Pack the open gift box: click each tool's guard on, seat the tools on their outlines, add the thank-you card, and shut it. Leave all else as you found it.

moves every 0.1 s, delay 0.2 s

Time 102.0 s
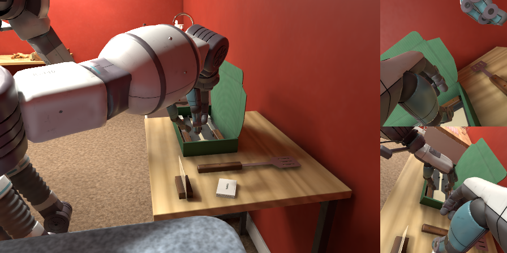C523 R505577434500600500511500599052t522522653i530594655m506593654e434531321 L502597483550586508414551489035t522470653i530415654m505415655e380595561

hold
hold
R508497506500497500500
R516496511500494500500t500505500i500497500m500498500
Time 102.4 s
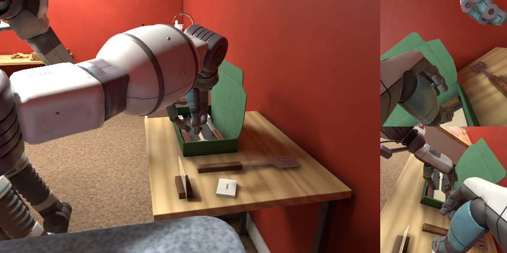C523 R505577433500600501511499599052t522522653i530594655m506593654e434531321 L502597482550586508415551489035t522470653i530415654m505415655e380595561

R529508520500492500500t500502500i500498500
R538525527500491500500t500504500i500498500
R542542531500490500500t499500500
R541549530500490500500
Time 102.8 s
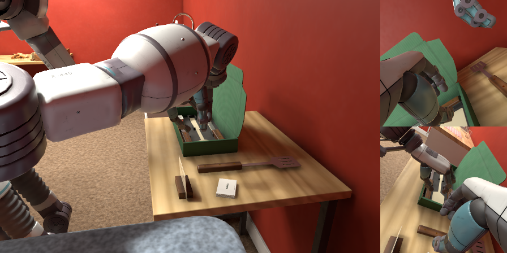C523 R513578439500600501503499600047t522524653i530591655m506592654e443536332 L502596482550586508415551489035t522470653i530415654m505415655e380595561

R533551524500491500500t500499500e521520544
R523546516500493499500i500501500e514515534
R511530508
hold
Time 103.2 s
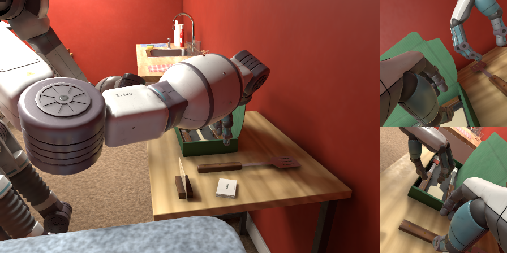C523 R528598450498600502489498599047t521524653i530591655m506592654e453545351 L502597482550586508415551489035t522470653i530415654m505415655e380595561

R500501500
hold
R500501500
hold
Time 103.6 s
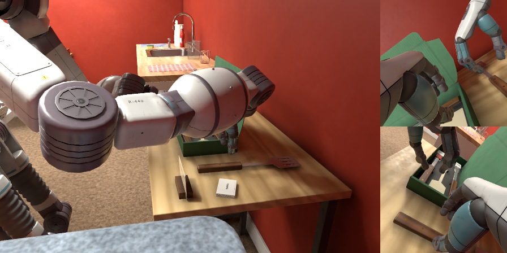C523 R530603451500600501487499599047t521524653i530592655m506592654e453546353 L502597482550586508415551489035t522470653i530415654m505415655e380595561

R497507500
R491519499501499500500
R486529499
R487530499500499500500
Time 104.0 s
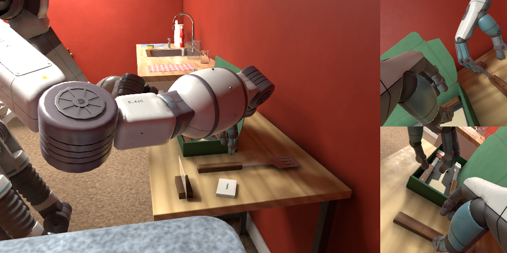C523 R529605451500600501487499599047t521524653i530592655m506592654e452547352 L502597482550586508415551489035t522470653i530415654m505415655e380595561

R492527500
R496524500
R498521501
R499518501
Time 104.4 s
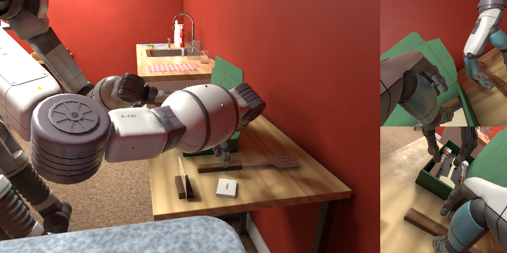C523 R525617451499600502486498599047t522524653i530592655m506592654e449552352 L502597482550586508415551489035t522470653i530415654m505415655e380595561

R499514500
R500507499
hold
hold
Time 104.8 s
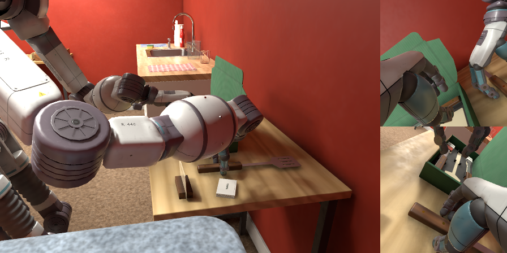C523 R524622451500600501486499599047t522524653i530592655m506592654e448554354 L502596482550586508415551489035t522470653i530415654m505415655e380595561

hold
R500504499t500503500i500496500m499497500
Rt500505500i500495500m499495500e500499498
Ri500495500m500495500
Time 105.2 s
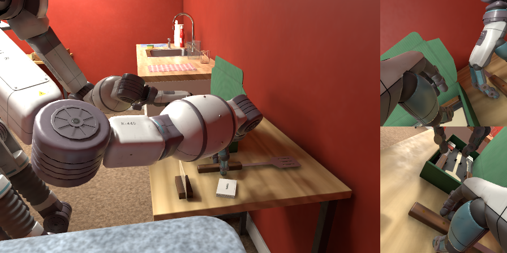C523 R524622451500600501486499599047t521525653i530592655m506591654e448554354 L502597482550586508415551489035t522470653i530415654m505415655e380595561

Ri500495500m500495500
Rt500505500i500495500m500495500
Ri500495500m500495500
Rt500506500i500495500m500495500
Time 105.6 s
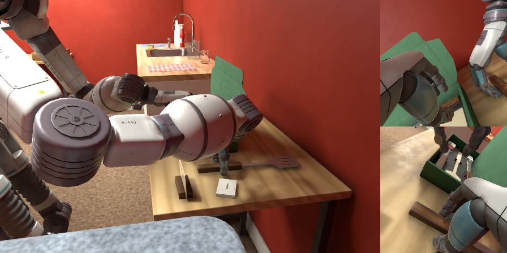C523 R524622451500600501486499599039t521526653i530585655m506585655e449553353 L502597482550586508415551489035t522470653i530415654m505415655e380595561

R500504500t500507500i500495500m500495500
Ri500495500m500499500
Rt500508500i500494500m500501500
R500504501t500509499i500494500
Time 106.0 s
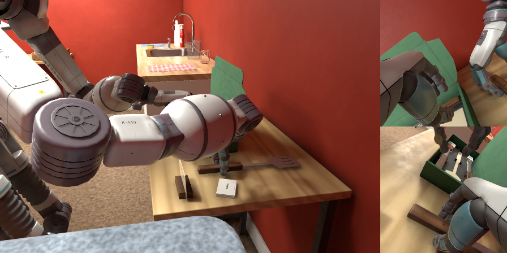C523 R524622450500600501486499599032t522527654i530579655m506580655e449553353 L502597482550586508415551489035t522470653i530415654m505415655e380595561

Rt500509499i500499500
Rt500506499i500498500m500499500
Rt501516496i500491497m500495498
Rt502527492i499483494m501491497
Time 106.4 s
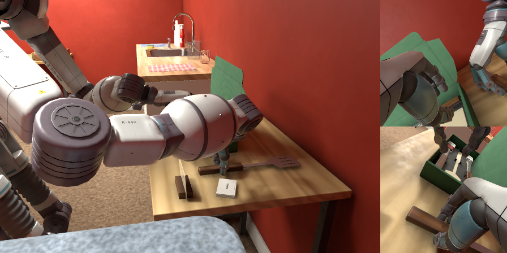C523 R524622451500600501486499599028t522530654i530576655m506581655e449553353 L502597482550586508415551489035t522470653i530415654m505415655e380595561

R499503501t503535488i499478491m501490496
hold
R500503501i500478491m500492497
hold
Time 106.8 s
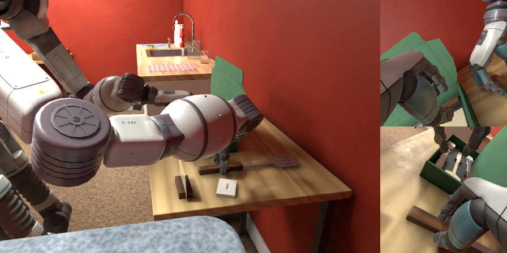C523 R524622451500600501486499599023t521533653i529575655m506577653e449553353 L502597482550586508415551489035t522470653i530415654m505415655e380595561

hold
R500502500
R500500500
hold
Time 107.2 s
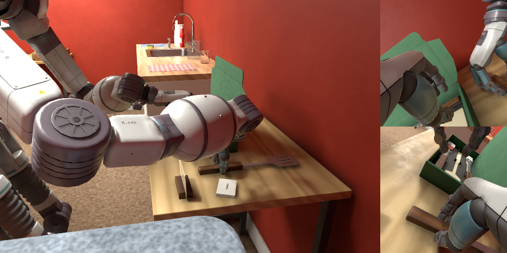C523 R524622451500600501486499599022t521534653i531575655m506577654e449553353 L502597482550586508415551489035t522470653i530415654m505415655e380595561

R500499500
R499492500
R499484500
R500476500
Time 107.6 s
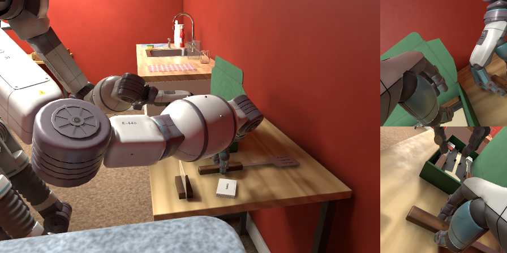C523 R524621451500600502486498599022t521534653i531575655m506578654e449553353 L502597482550586508415551489035t522470653i530415654m505415655e380595561

R500473500
R500471500
R500470500500501500500
R499468497500507500500
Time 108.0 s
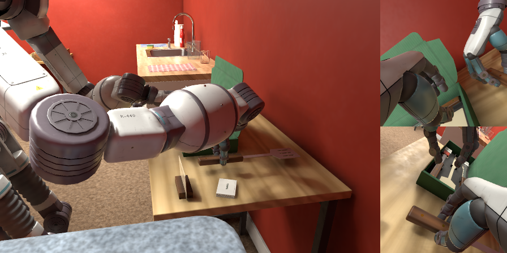C523 R524610451500600502486498599022t521534653i531575655m506578654e450550351 L502597482550586508415551489035t522470653i530415654m505415655e380595561

R497464493500514500500e494484476
R494456486500520500500e488479466
R491450480500524500500t505532489i498477491m500491496e483476461
R489445474501528500500e479473458
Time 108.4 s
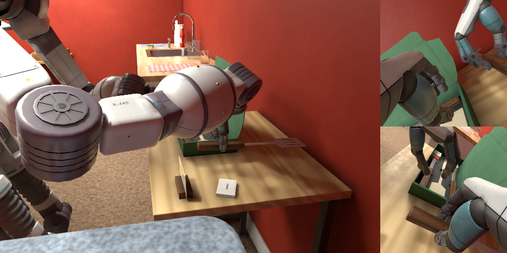C523 R523595448500600501503499600022t521534653i531575655m506578654e448543342 L502597482550586508414551489035t522470653i530415654m505415655e380595561

R487442470501530500500
R486439467500531500500
R486437466500532501500
R486438466500533501500
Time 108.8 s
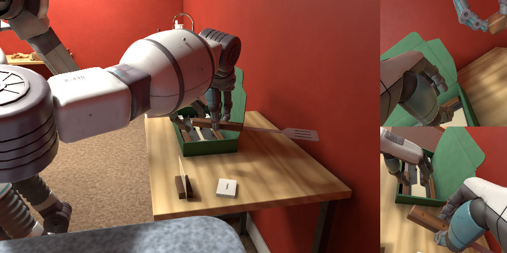C523 R518571436501600501544499590022t521534653i528575655m505577653e438531325 L502597482550586508415551489035t522470653i530415654m505415655e380595561

R485440466500533501500
R486444467500533501500
R487449469499532501500
R490456473499529501500e493477489
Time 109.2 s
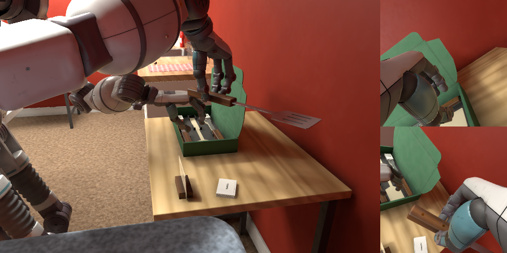C523 R512547422501600501580499560022t522534653i528575655m505577653e429518313 L502597482550586508415551489035t522470653i530415654m505415655e380595561

R492463478499526501500
R494474484499523501500
R496484490499519501500
R499492495499511501500
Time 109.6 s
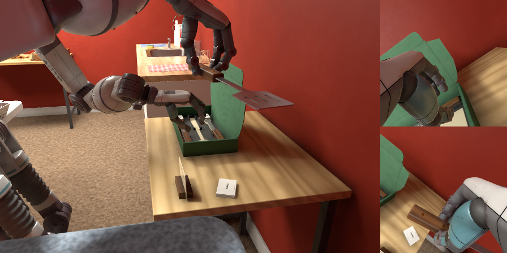C523 R508531412501600501597499525022t522534653i528575655m505577653e427511310 L502597482550586508415551489035t522470653i530415654m505415655e380595561

hold
hold
hold
hold
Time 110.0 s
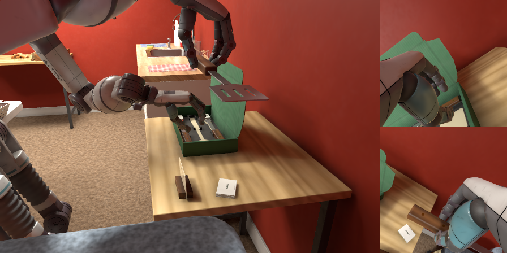C523 R508529411500600500599500516022t522534653i528575655m505577653e428510310 L502597482550586508415551489035t522470653i530415654m505415655e380595561

hold
R499500501
hold
Rt503532489i501476490
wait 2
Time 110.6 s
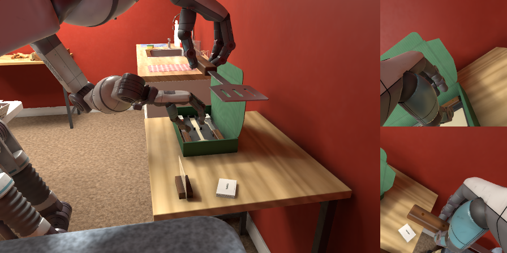C523 R507529411500600500599500516022t522534653i528575655m505577653e428510311 L502597482550586508415551489035t522470653i530415654m505415655e380595561

B505500500
B517499500
B533499501
R506503501 B543498501
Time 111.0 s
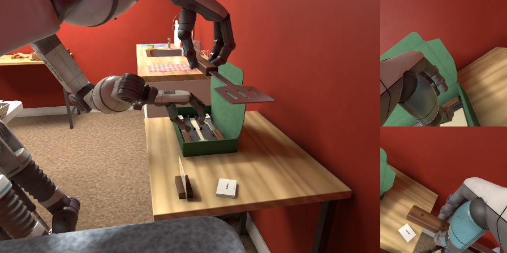C523 R508529411500600500599500516022t521534653i530575655m506577653e431510311 L502596482550586508415551489035t522470653i530415654m505415655e382595561

B544498501
B534499500
hold
hold
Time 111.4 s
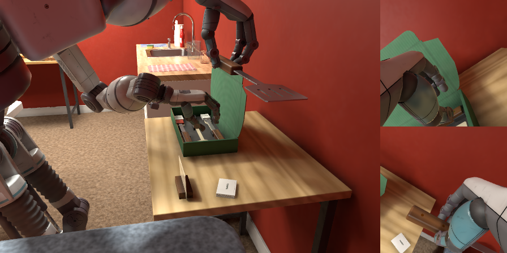C523 R527530414499600500599501516022t521534653i530575655m506577653e448511313 L521598485550586508414550489035t522470653i530415654m505415655e399595563

hold
hold
hold
hold
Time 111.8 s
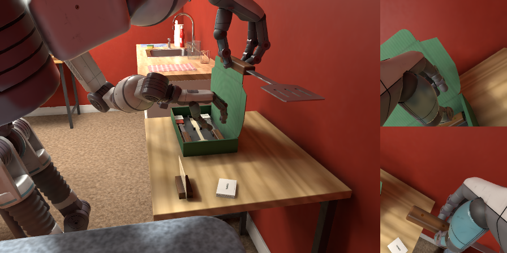C523 R525528414501600500599499516022t521534653i530575655m506577653e448510313 L520596484551586508415551489035t522470653i530415654m505415655e399595563

hold
hold
hold
hold
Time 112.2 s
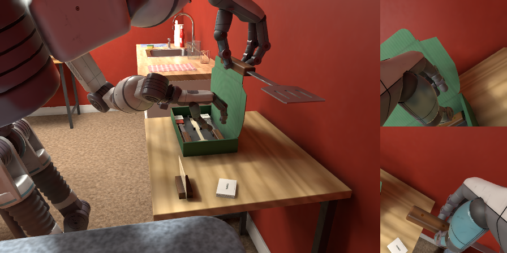C523 R528530414500600500599500516022t521534653i530575655m506577653e448510313 L522597485550586508414551489035t522470653i530415654m505415655e399595564

hold
L479488492500508502500t500504500i500495500m500496500
L456476483500516505500t500507500i500492500m500492500e490489528
Rt505532490 L447471475500523506500t500510500i500490500m500490500e496483534
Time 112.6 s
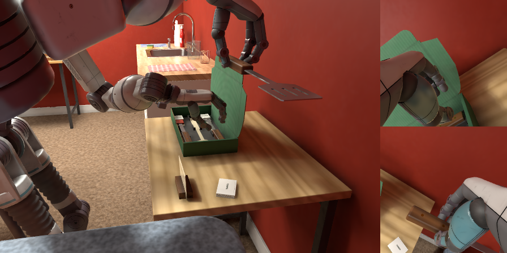C523 R527529414500600500599500516022t521534653i530575655m506577653e448510313 L521597484550586508414550490035t522470653i530415654m505414655e398595565

L454476469500526507500t500511500i500489500m500489500e508480532
L465484462500530509500t500512500i500489500m500489500e521478527
L476489456501533510500t500512500i500489500m500489500e534474521
L485494452503535510500t500511500i500489500m500489500e546470515
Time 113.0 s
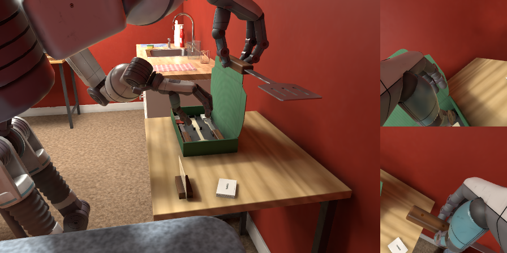C523 R526529414500600500599500516022t522533653i530575655m506577653e448511313 L500586473543590494412544519058t521481653i530402654m505402655e400588577

L491497450504536510500t500511500i500489500m500489500
L499501449505537510500t500511500i500489500m500489500
L506504449505538510500t500509500i500491500m500491500
L515509450506538509500
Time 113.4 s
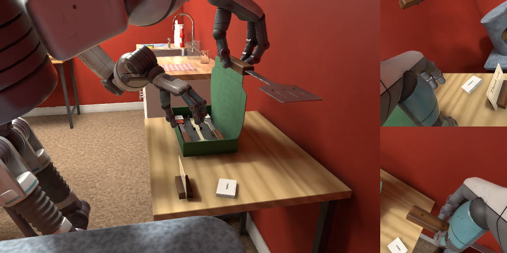C523 R527529414500600500599500516022t522533653i530575655m506577653e448510313 L494585453525595483427530561087t521495653i530388655m505388655e422575579

L522513452507537507500
L530516456507536505500t500501500
L535519460507534504500
L542523468507531503500
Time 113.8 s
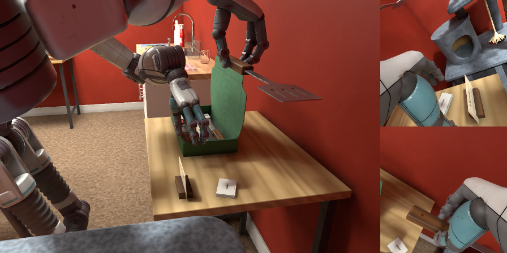C523 R527529414500600500599500516022t522533653i530575655m506577653e448510313 L499590433507599487466515593101t521503653i530381655m505381655e449560567

L547526475506528502500
L554529486505525500500
R500499500 L554529494505520499500
L536519499503512499500
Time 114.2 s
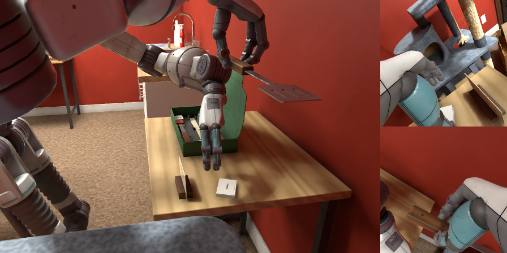C523 R527529414500600500599500516022t522533653i530575655m506577653e448510313 L516600421499600496509504600101t521503653i530381655m505381655e466551543

L514507500
hold
hold
hold
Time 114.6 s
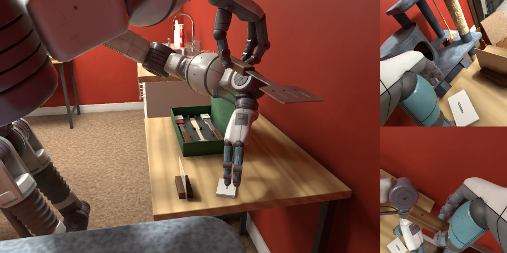C523 R527529414500600500599500516022t522533653i530575655m506577653e448510313 L529607420499600499524501597101t521503653i530381655m505381655e469549533

hold
L497515502
L493528505
L492533506
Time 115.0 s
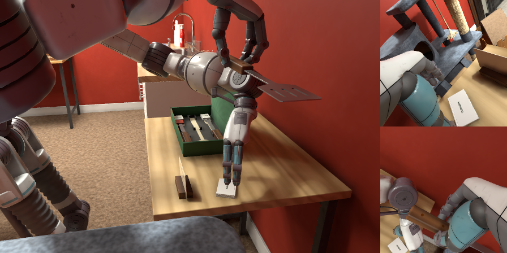C523 R527529414500600500599500516022t522533653i530575655m506577653e448510313 L528607420500600499523501597101t521503653i530381655m505381655e468550533

L495526503e495509500
L498523501500501499500
L499522500
L500514500
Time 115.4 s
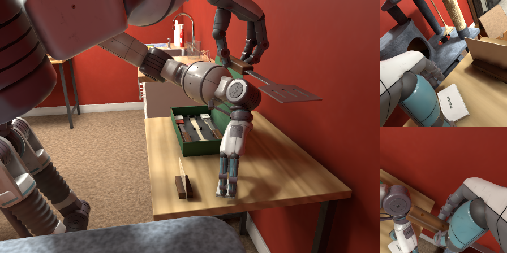C523 R527529414500600500599500516022t522533653i530575655m506577653e448510313 L526619422500600499523501597101t521503653i530381655m505381655e465554533

hold
L500505501
hold
Lt500497500i500502500m500502500
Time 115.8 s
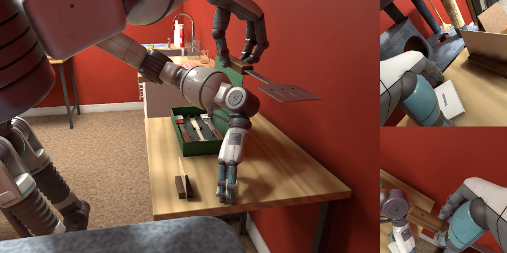C523 R526529414500600500599500516022t522533653i530575655m506577653e448510313 L526622422501600499524501597101t521503653i530381655m506382654e465556533

L500504501t500494500i500505500m500505500
Li500505500
Lt501493501i500505500m500506501
Lt501492501i500505500m500506501
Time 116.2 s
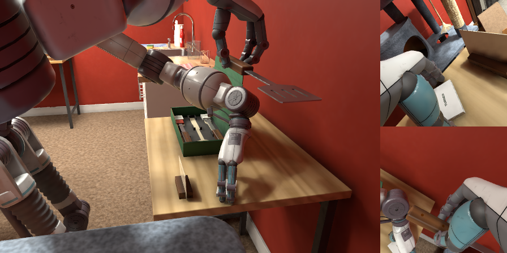C523 R527529414500600500599500516022t522533653i530575655m506577653e448510313 L526622422501600499524501597098t521502653i530385655m506383654e465556533

Li500505500
Li500505500
Li500505500m500505500
Lt500494500i500505500
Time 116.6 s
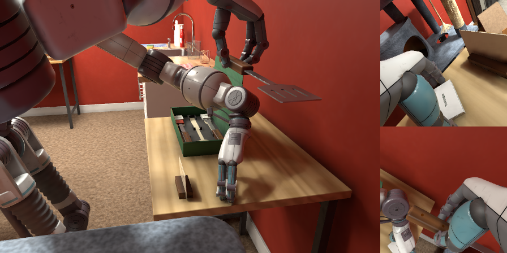C523 R527529414500600500599500516022t522533653i530575655m506577653e448510313 L526622422501600499524501597091t521499653i530391654m506384654e465556533

L501506501i500505500m500505500
L501507500t500494500i500506500m500505500
Lt500493500m500505500
L500507501m500505500
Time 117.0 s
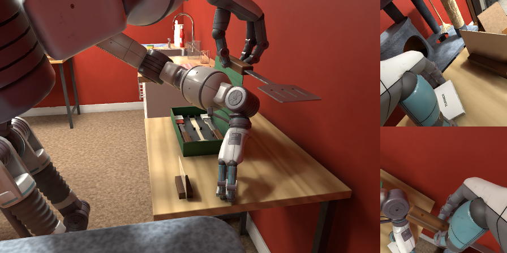C523 R526529414500600500599500516022t522533653i530575655m506577653e448510313 L526622422501600499524501597087t521498653i530394654m506388654e465556532

Lt500492501i500506501m500505501
Lt500492501m500505501
Li500505500m500505501
L501506502i500503499m500505500
L501504502i500504500m500505500
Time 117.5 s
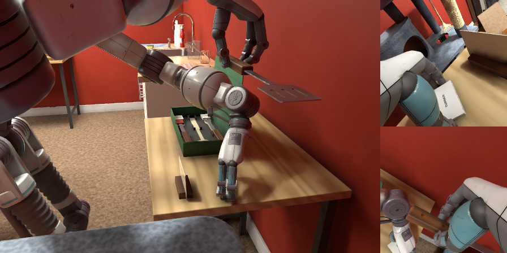C523 R526529414500600500599500516022t522533653i530575655m506577653e448510313 L526622422500600499524501597081t521496653i530395655m506393654e465556532

Lt501499500i500498500
Lm500505500
L500506501m500505500
L500507501m500505500
